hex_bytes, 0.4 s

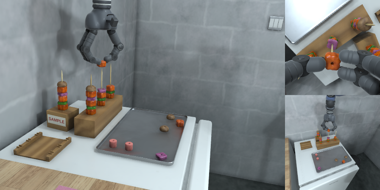R -130 201 959, 0 100 0, -82 0 -58, 19, tips 0 -22 158, 15 19 160, -15 19 160. Base. Camera 419, 2 31 95, 100 -6 0

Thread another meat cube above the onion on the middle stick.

819805867800800800F96800800800800800800800800800800800800
